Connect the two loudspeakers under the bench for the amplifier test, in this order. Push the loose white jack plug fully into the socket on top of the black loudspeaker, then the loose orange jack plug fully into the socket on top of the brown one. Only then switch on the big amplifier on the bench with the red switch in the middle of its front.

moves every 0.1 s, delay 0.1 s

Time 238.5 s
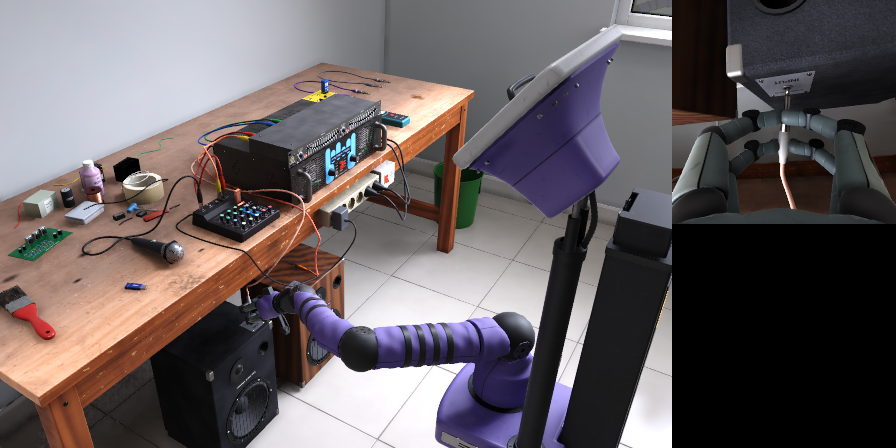C531 R429792620434554551435493424000t518492630i518505630m482512630r482487631e507737516

R501502497
hold
R500501499
R499501501501501502500
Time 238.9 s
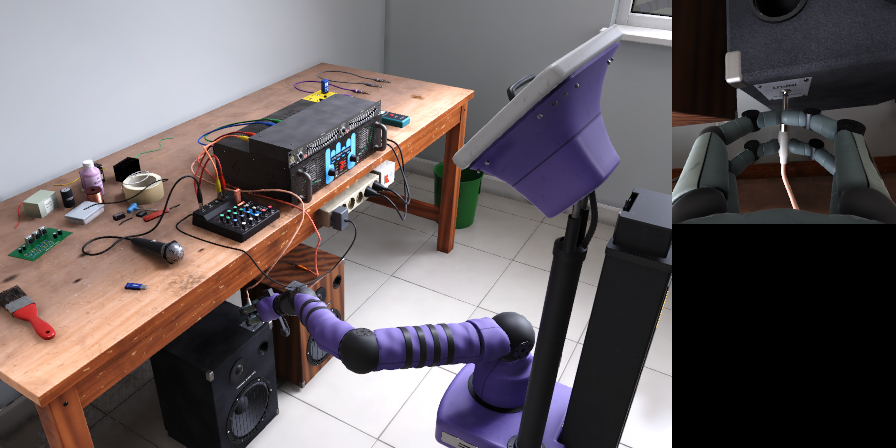C531 R429793619434554551435493424000t518492630i518505630m482512630r482487631e507738515

R499501503503501504500
R500501503504501504500
R501501503505501504500
R501501502504501504500
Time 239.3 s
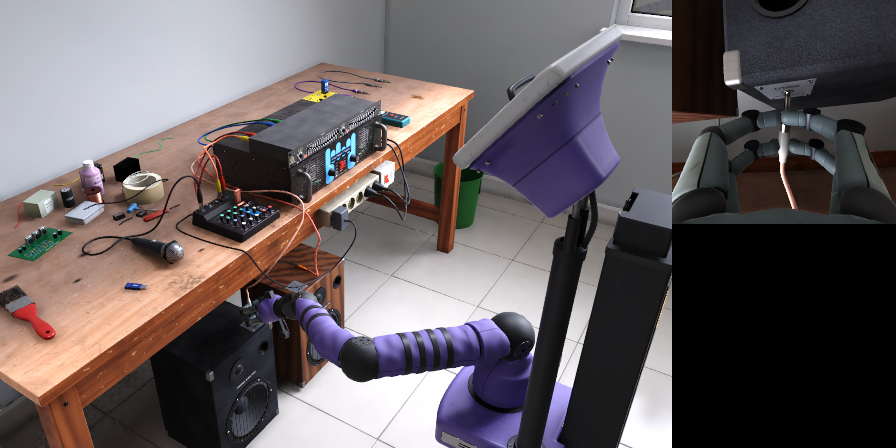C531 R429793620432548555435493425000t518492630i518504630m482512630r482487631e507745513

R501501502503500503500
R501501500504500502500
R500501498506500502500
R500501495510500502500
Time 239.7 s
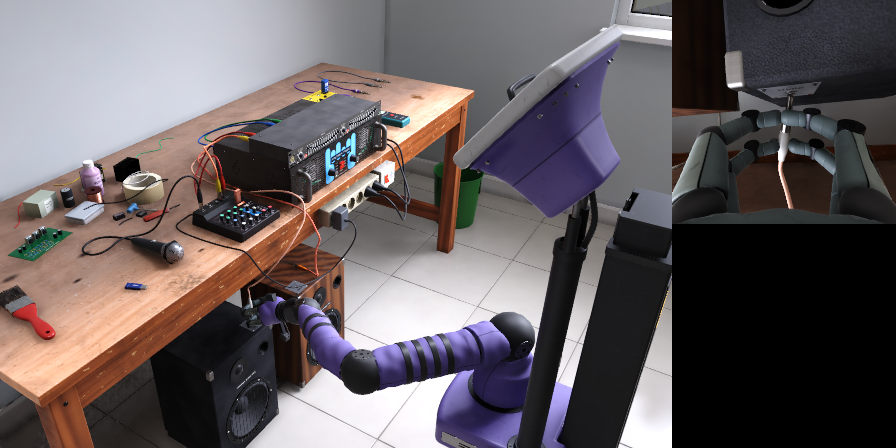C531 R429793620430542558435496424000t518492630i518504629m482512631r482487631e508752510

R500501493513500502500
R500501493513500502500
R500501493512499502500
hold
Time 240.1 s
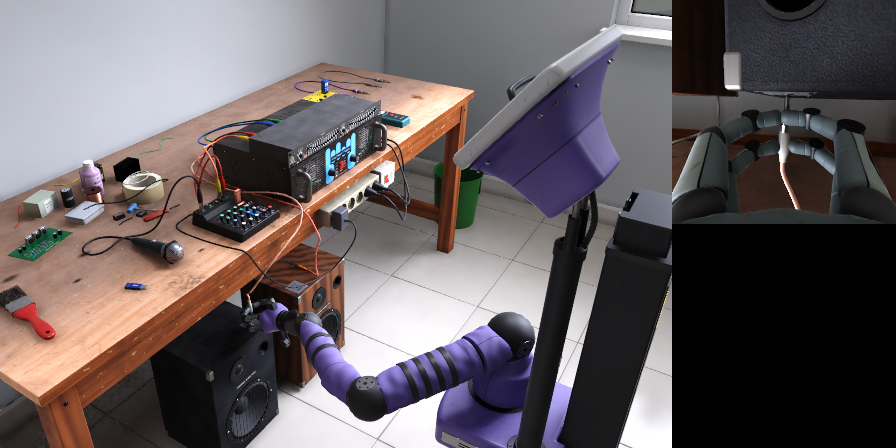C531 R429793618429528564435508424000t518491630i518505630m482512631r482488630e512768504

R499501499
R499500500501500500500
R500500500
hold
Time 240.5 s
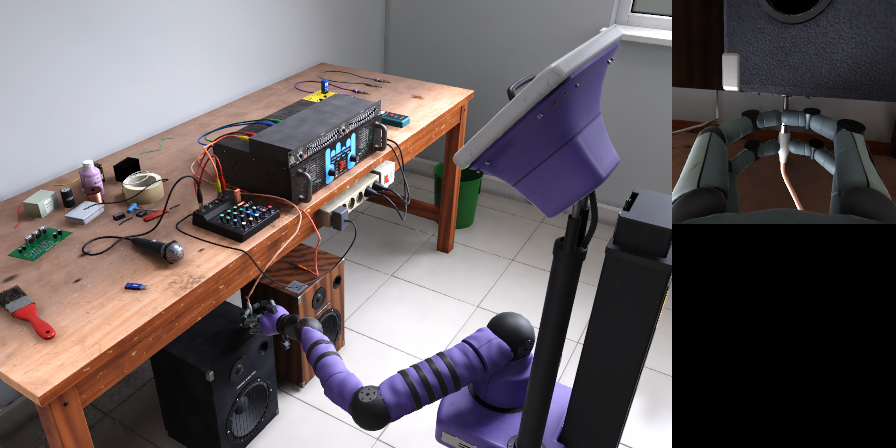C531 R429793617428527565435509424000t518491630i518505630m482512630r482488630e513770503

hold
Rt500498500i500502500m500499499r500501500
Rt500492501i500510501m500504500r500496500
Rt500489501i500515500m500507500r500493500
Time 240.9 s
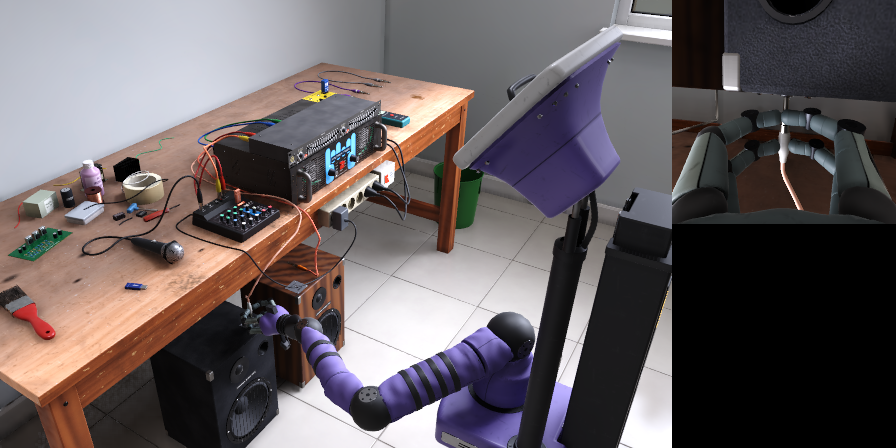C531 R429793617428527565435509424002t518489630i518507630m482513630r482487630e513770503

Rm500507500
Ri500509500
hold
Ri500501500
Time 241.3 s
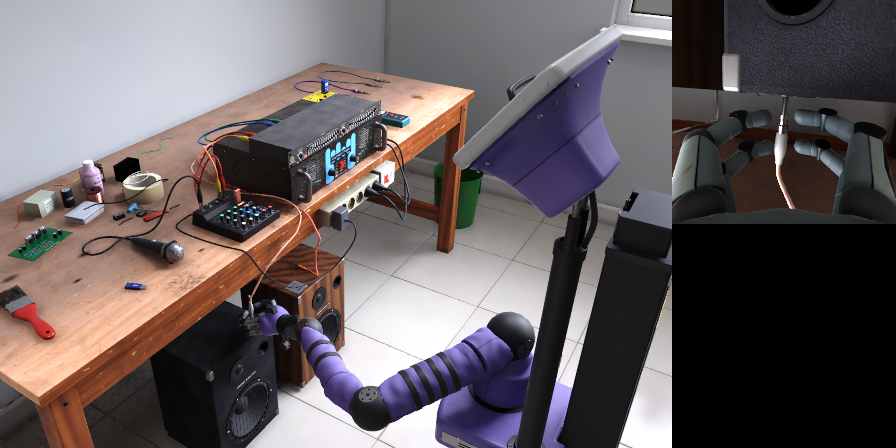C531 R429793617428527565435509424024t518480631i518520630m482520630r482481630e513770504

hold
Ri500499500
hold
hold
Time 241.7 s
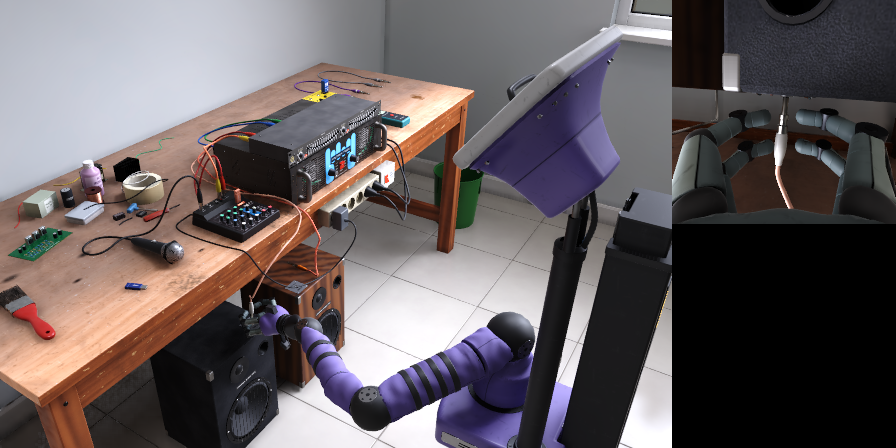C531 R429793617428527565435509424024t518480631i518520630m482520630r482481630e513770504

R500498501501501506500
R499496501502501511500
R499496501503501512500e508527502
R499496502503501512500e507523503
